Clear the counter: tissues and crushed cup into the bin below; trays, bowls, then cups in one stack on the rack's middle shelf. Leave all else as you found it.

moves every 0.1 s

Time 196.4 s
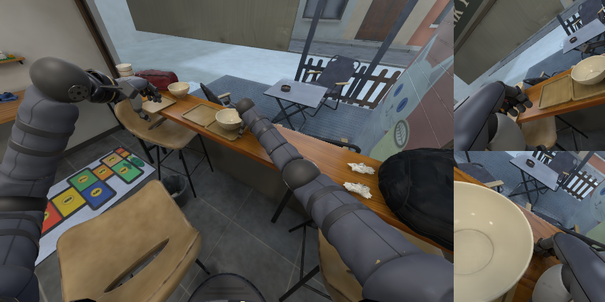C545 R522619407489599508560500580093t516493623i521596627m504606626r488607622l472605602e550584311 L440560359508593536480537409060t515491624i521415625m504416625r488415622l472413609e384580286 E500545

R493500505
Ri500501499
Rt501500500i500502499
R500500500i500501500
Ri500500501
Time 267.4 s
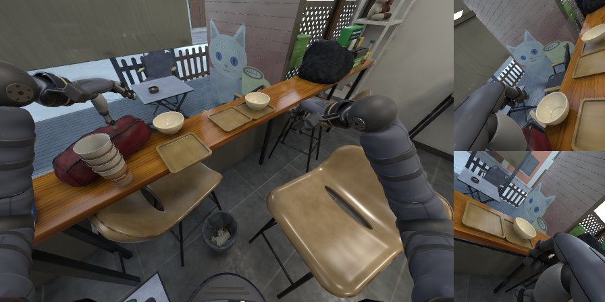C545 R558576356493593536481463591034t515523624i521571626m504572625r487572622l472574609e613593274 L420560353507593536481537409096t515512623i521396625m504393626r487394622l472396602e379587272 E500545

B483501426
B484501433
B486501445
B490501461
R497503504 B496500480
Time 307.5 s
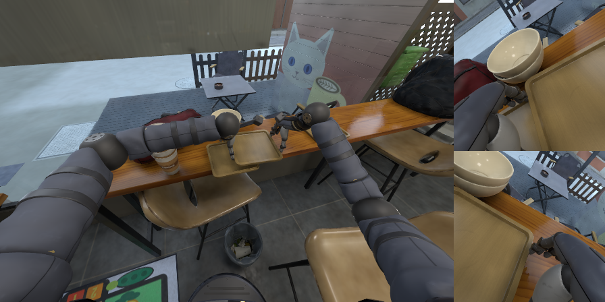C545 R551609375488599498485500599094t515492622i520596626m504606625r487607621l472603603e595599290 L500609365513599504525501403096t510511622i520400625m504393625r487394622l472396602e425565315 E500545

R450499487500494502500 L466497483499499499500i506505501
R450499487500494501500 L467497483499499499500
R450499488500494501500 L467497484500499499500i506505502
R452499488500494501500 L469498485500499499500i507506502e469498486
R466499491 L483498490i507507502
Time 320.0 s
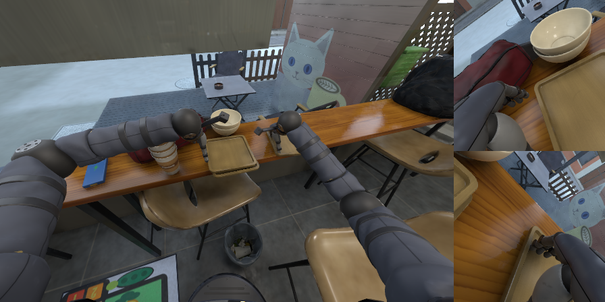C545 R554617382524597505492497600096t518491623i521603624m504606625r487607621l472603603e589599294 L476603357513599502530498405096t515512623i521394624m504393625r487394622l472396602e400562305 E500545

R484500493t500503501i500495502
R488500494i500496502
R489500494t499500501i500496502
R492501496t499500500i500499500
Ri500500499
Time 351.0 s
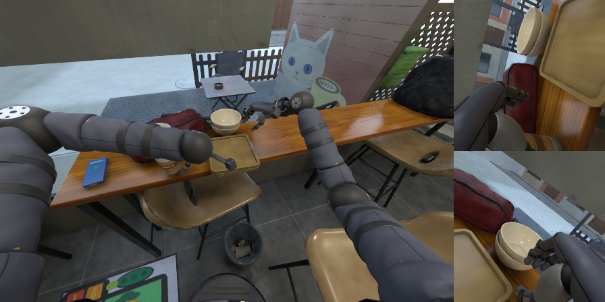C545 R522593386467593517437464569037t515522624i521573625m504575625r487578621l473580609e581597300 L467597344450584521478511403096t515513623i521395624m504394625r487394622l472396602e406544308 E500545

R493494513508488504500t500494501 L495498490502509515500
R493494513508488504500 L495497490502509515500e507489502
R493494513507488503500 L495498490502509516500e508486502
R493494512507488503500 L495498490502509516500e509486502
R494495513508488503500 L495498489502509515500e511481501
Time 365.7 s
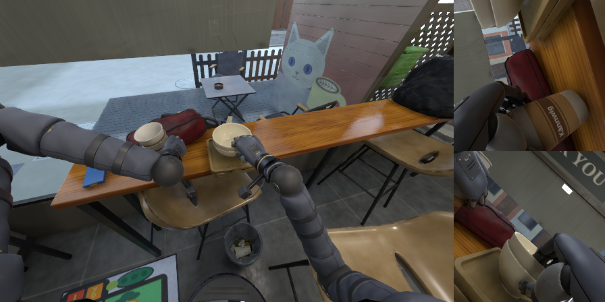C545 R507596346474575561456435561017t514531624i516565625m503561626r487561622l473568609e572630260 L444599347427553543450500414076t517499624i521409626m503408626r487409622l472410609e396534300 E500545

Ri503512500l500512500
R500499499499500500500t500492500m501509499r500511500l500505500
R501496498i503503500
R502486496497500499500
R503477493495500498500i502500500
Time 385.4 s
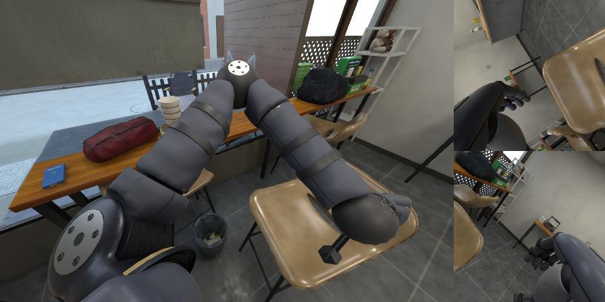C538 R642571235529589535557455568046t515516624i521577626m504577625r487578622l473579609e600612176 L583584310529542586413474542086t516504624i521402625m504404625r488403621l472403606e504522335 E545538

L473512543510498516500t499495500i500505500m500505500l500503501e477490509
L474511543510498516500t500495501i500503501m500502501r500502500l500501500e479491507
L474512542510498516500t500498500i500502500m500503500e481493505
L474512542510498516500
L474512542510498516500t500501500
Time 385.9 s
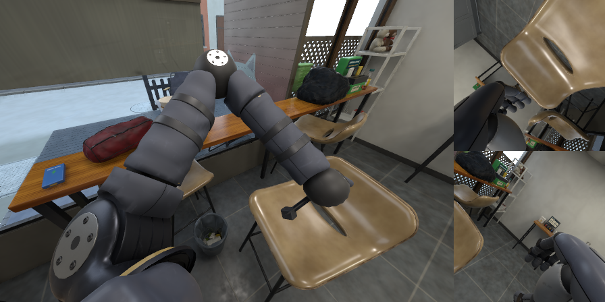C538 R642571235529589535557455568046t515516624i521577626m504577625r487578622l473579609e600612176 L569590334514532594424443531077t515499624i521407625m504407625r488406621l474409608e493517339 E545538

L474512542510498516500l499496499
L474512542511498516500e485511512
L474512542511498516500e480525520
L473513543510498516500e478531521
L473513543510498516500e479528517
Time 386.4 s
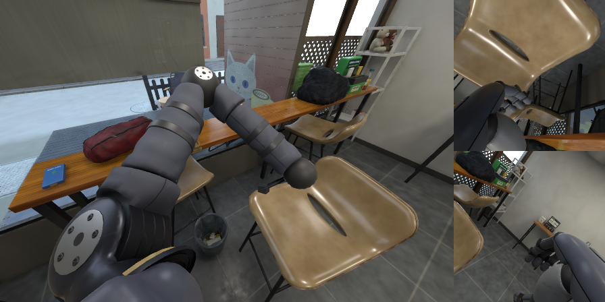C538 R642571235529589535557455569046t515516624i521577626m504577625r487578622l473579609e600612176 L554596357504516599444418515078t515500625i521407625m504407625r488406621l473405607e483526346 E545538

L473513543511499516500e480529514
L473513542511499516500e479526512
L474512542510498516500e481529510
L474512542510498516500e480529509
L473513543510498516500e480527507
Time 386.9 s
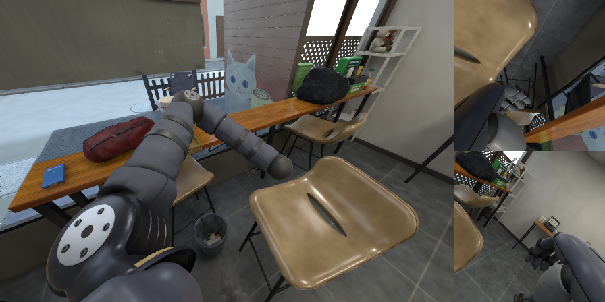C538 R642571235529589535557455569046t515516624i521577626m504577625r487578622l473579609e600612176 L540602380499497600471404497078t515500625i521407625m504407625r488406621l473405607e472541353 E545538

L472513543511499516500e481524505
L472513543511499516500e484523503
L473513542510499516500e487519502
L475512539509499515500e486520502
L484506525506499509500e491514501
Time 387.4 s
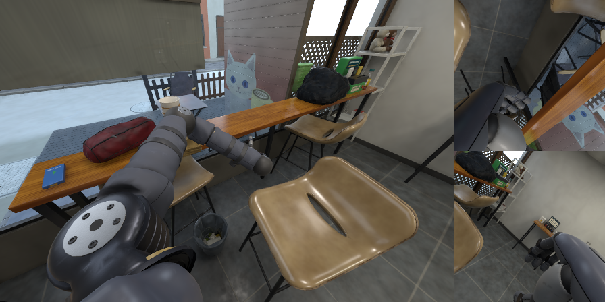C538 R642572235529589535557455568046t515516624i521577626m504577625r487578622l473579609e600613176 L526609402500478598499402478078t515500625i521407625m504407625r488406621l473405607e463554354 E545538

hold
hold
L502499498500500500500
L501500499
Le493512499
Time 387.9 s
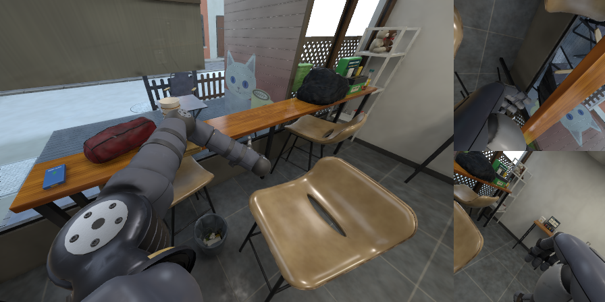C538 R642572235529589535557455568046t515516624i521577626m504577625r487578622l473579609e599613176 L526609403500477597500403477078t515500625i521407625m504407625r488406621l473405607e462555355 E545538

Le487523499
Le486527498
L500500500e488527497
Le489527496
Le490529494
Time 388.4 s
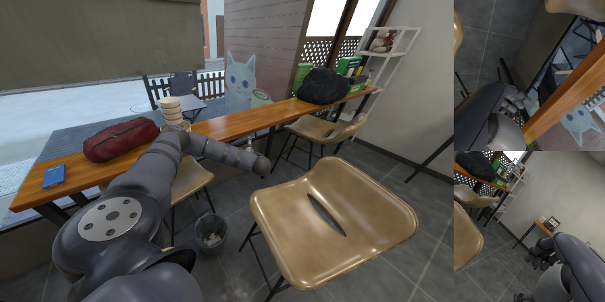C538 R642571235529589535557455569046t515516624i521577626m504577625r487578622l473579609e600612176 L526609403500478598500402478078t515500625i521407625m504407625r488406621l473405607e456568353 E545538

Le491528493
Le491528492
Le494526492
Le495526491
Le496527490
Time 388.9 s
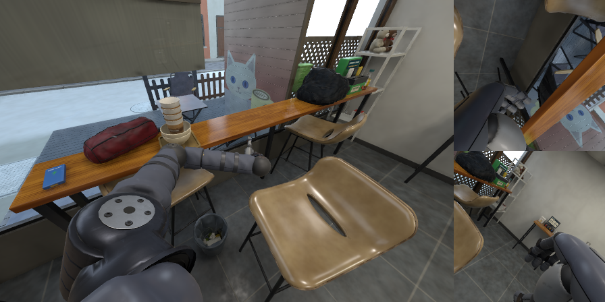C538 R642572235529589535557455569046t515516624i521577626m504577625r487578622l473579609e600613176 L526609403500478598500402478078t515500625i521407625m504407625r488406621l473405607e453583349 E545538

Le497528488
L501499500e499529486
Le500529485
Le501529484
Le503530482
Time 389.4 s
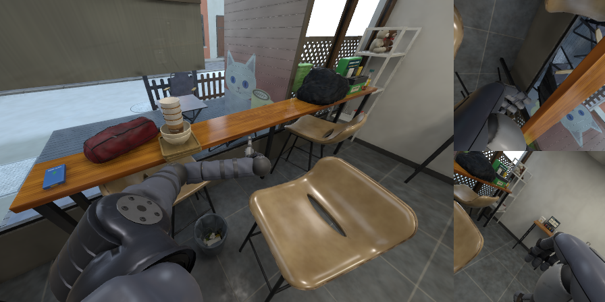C538 R642572235529589535557455569046t515516624i521577626m504577625r487578622l473579609e600613176 L526609403500478598500402478078t515500625i521407625m504407625r488406621l473405607e453598342 E545538

Le505530480
Le507530478
L500500499e510530476
Le512530474
L501500499501501500500e515528472
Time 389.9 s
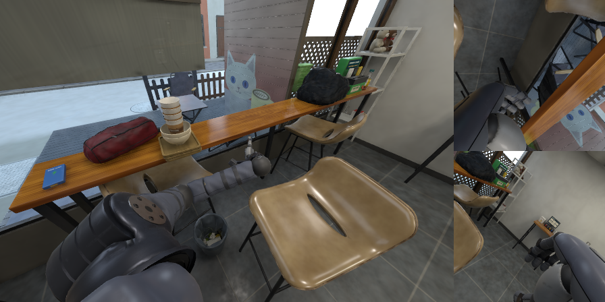C538 R642572235529589535557455569046t515516624i521577626m504577625r487578622l473579609e600613176 L526609403500478598500402478078t515500625i521407625m504407625r488406621l473405607e457614330 E545538

Le518527470
L500500500500500500500e522525469
Le525522468
Le527519467
Le521513475
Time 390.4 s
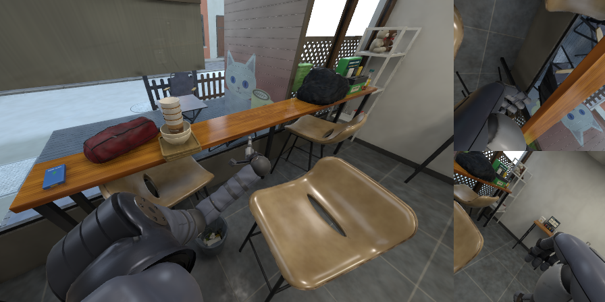C538 R642572235529589535557455569046t515516624i521577626m504577625r487578622l473579609e600613176 L526609403500478598500402478078t515500625i521407625m504407625r488406621l473405607e469627313 E545538

L500500499
hold
hold
hold
L479502494500496500500
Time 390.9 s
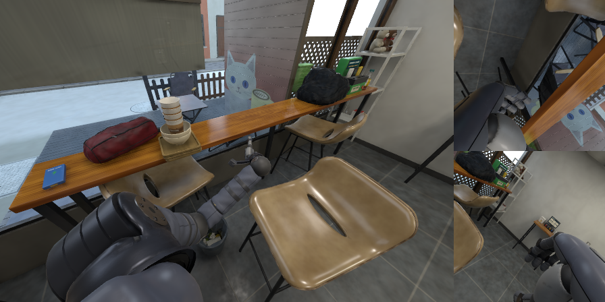C538 R642572235529589535557455569046t515516624i521577626m504577625r487578622l473579609e600613176 L525609402500478597500403478078t515500625i521407625m504407625r488406621l473405607e472628310 E545538

L457505488500493500500
L447507486500491500500e469510481
L446507487500491500500e471508480
L448507487501491500500
L449506487501491500500
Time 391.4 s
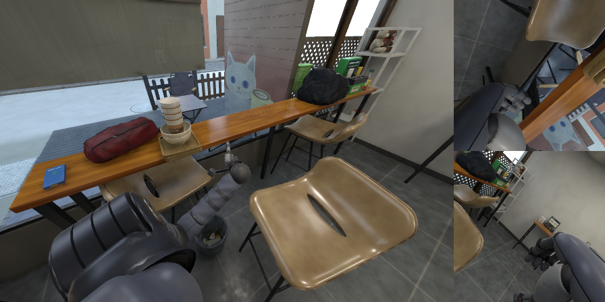C538 R642572235529589535557455569046t515516624i521577626m504577625r487578622l473579609e600613176 L497613395485477596504403478078t515500625i521407625m504407625r488406621l473405607e456632301 E545538

L449507486500490500500
L448507486500490500500
L448507487500491500500
L448507487500491500500e474500476
L448507487500490500500e477499475
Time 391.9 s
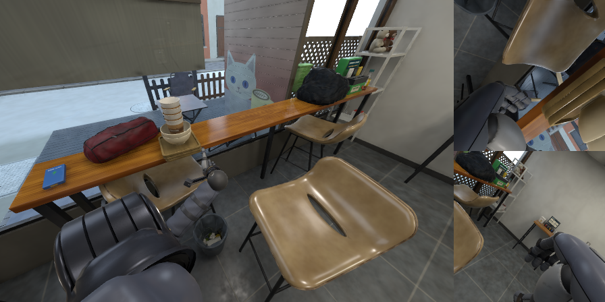C538 R642572235529589535557455569046t515516624i521577626m504577625r487578622l473579609e600613176 L468616388469477592507403479078t515500625i521407625m504407625r488406621l473405607e439633290 E545538

L449506487500490500500e477497475
L449506487500491499500
L452507488500492499500
L469504492500494500500
hold
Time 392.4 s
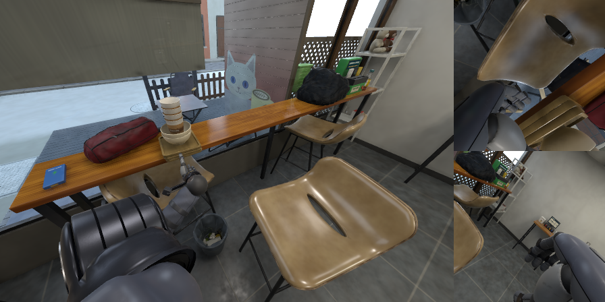C538 R642572235529589535557455568046t515516624i521577626m504577625r487578622l473579609e600613176 L446619382457478587510403480078t515500625i521407625m504407625r488406621l473405607e428630278 E545538

L500500500
hold
hold
hold
L496501509
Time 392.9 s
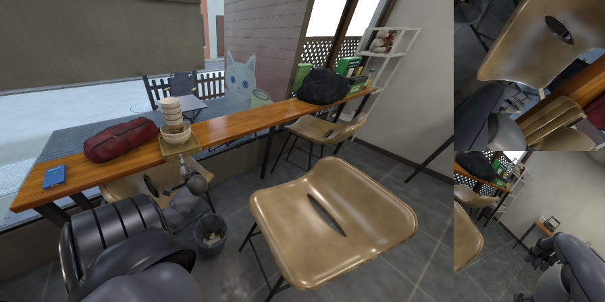C538 R642572235529589535557455568046t515516624i521577626m504577625r487578622l473579609e600613176 L446619382456478587510403480078t515500625i521407625m504407625r488406621l473405607e428630278 E545538

L492502518
L489502522
L489502522
L489501522
L489500521
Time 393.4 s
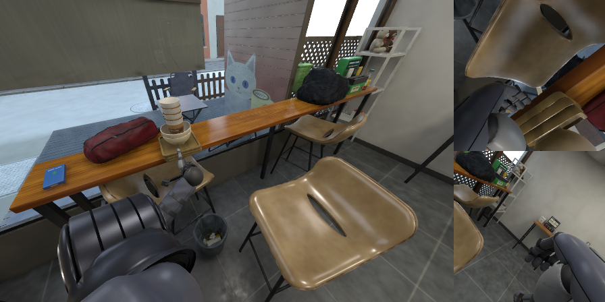C538 R642572235529589535557455569046t515516624i521577626m504577625r487578622l473579609e600613176 L440620394456477587510403480078t515500625i521407625m504407625r488406621l473405607e427629285 E545538

L491500518
L492499515
L494499512
L495500510
L497500505
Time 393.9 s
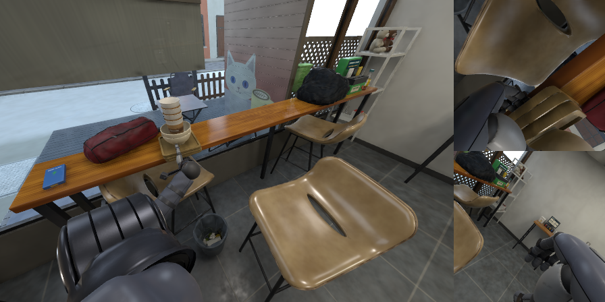C538 R642572235529589535557455569046t515516624i521577626m504577625r487578622l473579609e600613176 L437620401456478587510403480078t515500625i521407625m504407625r488406621l473405607e426627291 E545538

hold
L500500500
hold
Lt500497500i500505500m500505500r500505500l500501501
Lt500496500i500506500l500502501
Lt500496500i500506500m500505500r500505500l500504501
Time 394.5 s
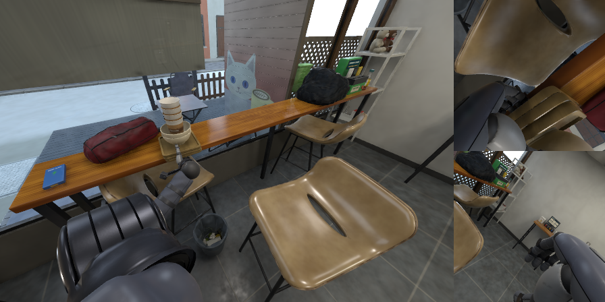C538 R642572235529589535557455569046t515516624i521577626m504577625r487578622l473579609e600613176 L437620401457478587510403480070t515497625i521412625m504411625r488411621l473407608e425627291 E545538

Lt500496500i500506500m500505500r500505500l500505501
Lt500496500i500506500m500505500r500505500l500506501
Lt500496500i500505500m500505500r500505500l500507501
Lt500496500i500505500m500505500r500505500l500506500
Lt500496500i501500500m500505500r500505500l500505500
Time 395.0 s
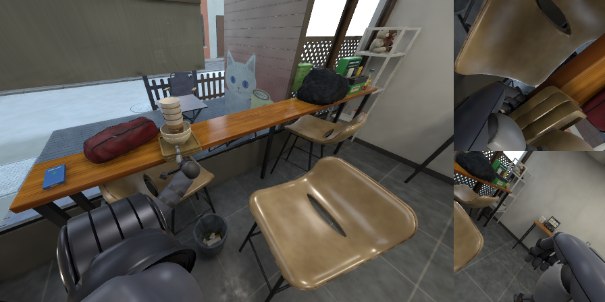C538 R642572235529589535557455569046t515516624i521577626m504577625r487578622l473579609e600613176 L437620401456478587510403480058t515491625i521419625m504418625r488419621l473418609e425627291 E545538

Lt500496500m500500501r500505500l500504500
Lt500496500i500499500m500499500r500505500l500505500
Lt500496500r500499500l500505500
Lt500495500r500499500l500505500
Lt500495500l500505500
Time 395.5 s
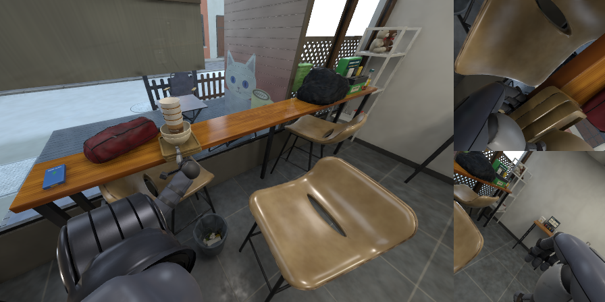C538 R642572235529589535557455569046t515516624i521577626m504577625r487578622l473579609e600613176 L437620401457478587510403480052t515485625i521418625m504418625r488419622l473424609e425627291 E545538

Lt500496500l499500500
Lt500496500l500499500
Lt500496500
Lt500496500
Lt500496500
Lt499500500
Lt500494499i500505500m500503500r500501500l500499500
Lt501482495i500511499m500506499r500503500
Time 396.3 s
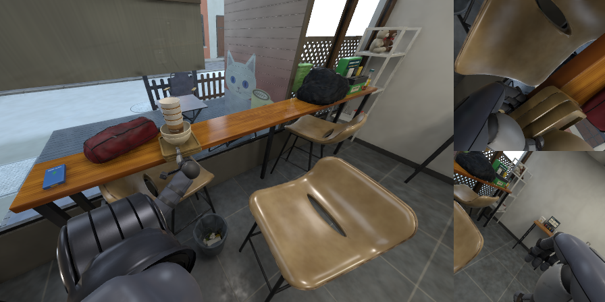C538 R642572235529589535557455569046t515516624i521577626m504577625r487578622l473579609e600613176 L437620401457478587510403480044t515477624i521418625m504418625r487419622l473422609e425627291 E545538

Lt503471490i500517498m500509498r500505499
Lt503471490i499518497m500510498r500506499
Lt502475492i499519497m500511498r500507499l500502500
Lt502477493i499520497
Lm501511498
Lr501507499l500501500
Li500519497
hold
hold
Lt501477493
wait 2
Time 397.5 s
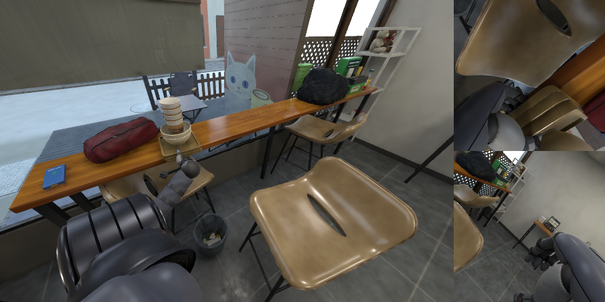C538 R642572235529589535557455569046t515516624i521577626m504577625r487578622l473579609e599613176 L437620401456479588509402481037t516471622i521420625m504419625r488420621l473422609e425626292 E545538

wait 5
Lt501477493
Ll501500500
hold
Ll500501500
Ll500502500
Lt501478494
Ll500501500
Lt501477493l500500501
Ll500499500
Ll500501500
Ll499500500
Ll499502500
Ll500502500
hold
Ll501500500
Lt501477494l500499500
Ll500501500
hold
hold
hold
L500494500504500501500
L500489499505500502500
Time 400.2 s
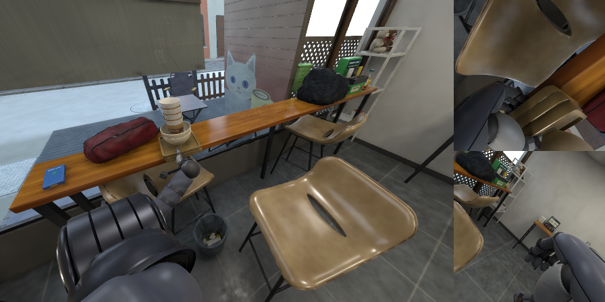C538 R642572235529589535557455569046t515516624i521577626m504577625r487578622l473579609e600613176 L437620401456479587509402481038t516471623i521419625m504418625r488419621l473422609e425626291 E545538

L502484498t501478493m500511497l500501500
L504481495m500513497r500507499e503501500
L510481490504499501500t501480494r500507499
L515485484504497501500
L521490479505496501500
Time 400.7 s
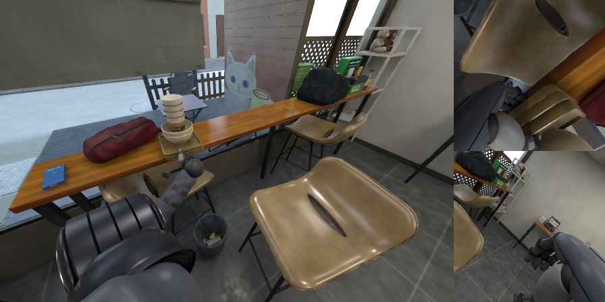C538 R642572235529589535557455569046t515516624i521577626m504577625r487578622l473579609e600613175 L441615396454478586511402481038t515470623i521417625m504417625r488418621l473420609e428628291 E545538

L523494476505495501500
L524494475505495501500t502481494
L524494474504495501500
L524494473504494501500
L524494474505494501500
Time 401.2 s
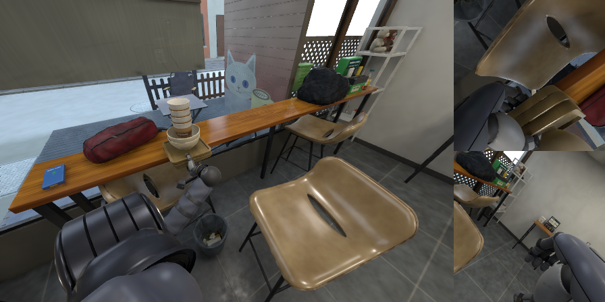C538 R642572235529589535557455569046t515516624i521577626m504577625r487578622l473579609e600613175 L454614383447478582513402482038t515470622i521417625m504417625r488418621l473420609e438632289 E545538

L525494475505495501500
L524495475505495501500l501503500
L524495474504495501500
L523494474504494502500
L523494474505494502500t501482495
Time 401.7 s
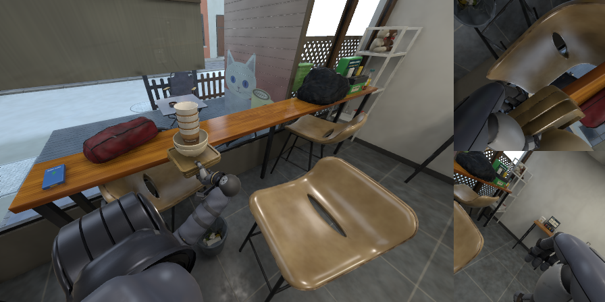C538 R642572235529589535557455569046t515516624i521577626m504577625r487578622l473579609e600613175 L467613369439477576515403483038t515470622i521417625m504417625r488417621l473420609e450636286 E545538

L522495476505495502500
L514496485
L504496494l500503501
L499496499504499501500
L498496500t502481494
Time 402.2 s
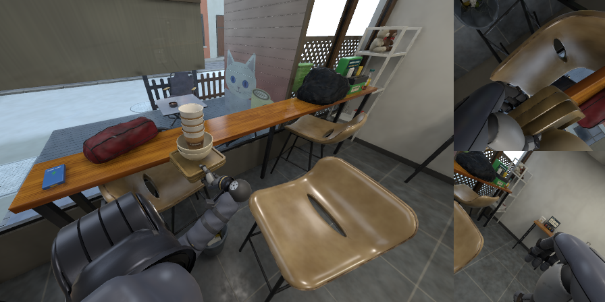C538 R642572235529589535557455569046t515516624i521577626m504577625r487578622l473579609e600613175 L472613364437477574515403483038t515470623i521417625m504417625r488417621l473420609e456637284 E545538

Ll500501500
Lt502481495
hold
Ll500502500
Lr500507500
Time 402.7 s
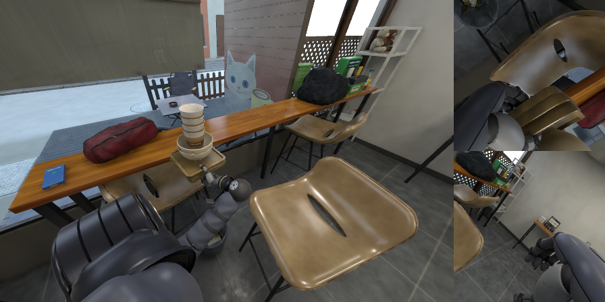C538 R642572235529589535557455569046t515516624i521577626m504577625r487578622l473579609e600613175 L472613364437477574516403483038t515470623i521417625m504417625r488417621l473419609e456637284 E545538

Lt503481494
hold
hold
hold
Lt502482495
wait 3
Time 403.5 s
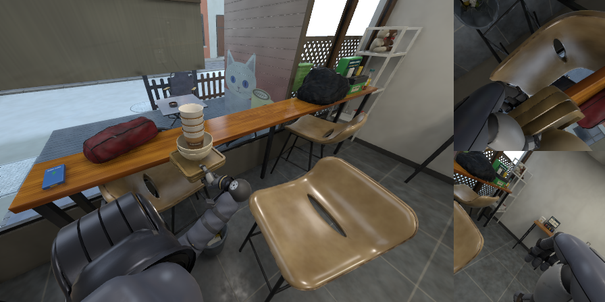C538 R642572235529589535557455569046t515516624i521577626m504577625r487578622l473579609e600613175 L472613364437477574516403483038t515470623i521417625m504417625r487417621l473420609e456637284 E545538

Ll499503500
hold
Lr501508499
Ll500503500
Ll500504500
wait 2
Li499522496r500507500l500503501
hold
B500500496
Ll500502500 B500500489
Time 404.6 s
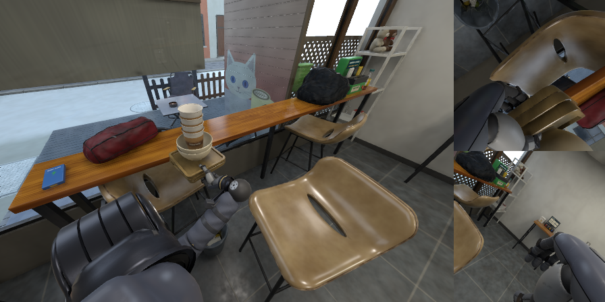C538 R642572235529589535557455569046t515516624i521577626m504577625r487578622l473579609e600613175 L472613364436477574516403483038t516470623i521417625m504417625r488417621l473420609e456637284 E545538

B500500480
B500500472
R501500496 B500500463
L501496498 B500500455
L501496498 B500500449
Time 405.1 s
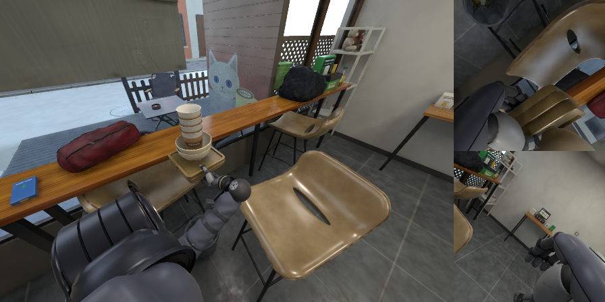C538 R642572235529589535557455569046t515516624i521577626m504577625r487578622l473579609e600613175 L472613364436477574515403482038t516470623i521417625m504417625r488417621l473420609e456637284 E545538

Ll500502500 B500500443
R501500497 B500500437
L501496499 B500500431
Ll500503500 B500500426
R500500497 B500500422
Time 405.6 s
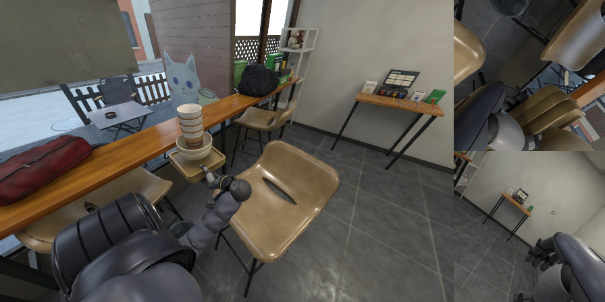C538 R642572235529589535557455569046t515516624i521577626m504577625r487578622l473579609e600613175 L472613364436477573515403482038t516470623i521417625m504417625r488417621l473420609e456637284 E545538

B500500420
B500500418
R500500497 B500500417
B500500415
B499500416
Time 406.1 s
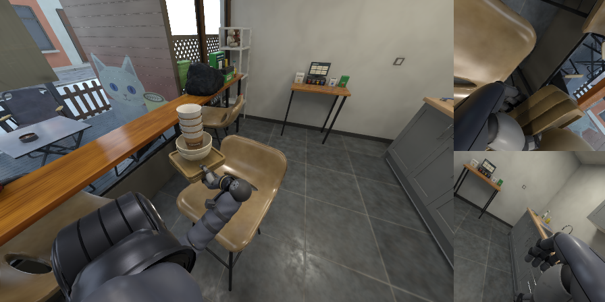C538 R642572234529589534557455569046t515516624i521577626m504577625r487578622l473579609e598613173 L471614363436477574515403483038t516470623i521417625m504417625r488417621l473420609e455637282 E545538

Li500522497 B499500417
B499500420
B500500423
B500500428
B500499433
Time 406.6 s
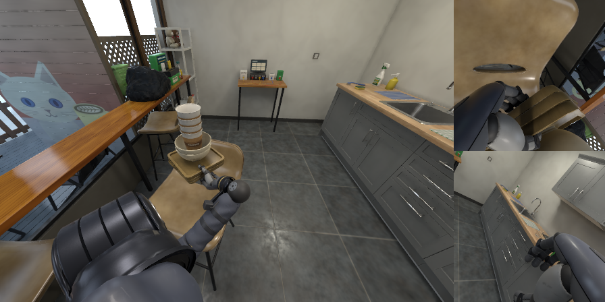C538 R641572233529589535557455569046t515516624i521577626m504577625r487578622l473579609e598613173 L471613363436477574515403482038t515470623i521417625m504417625r488417621l473420609e454637282 E545538

R501501500 B500499439
Lt503481494 B500499444
L501496500 B500499451
B500499458
R501501501 Lt502482495 B501499466
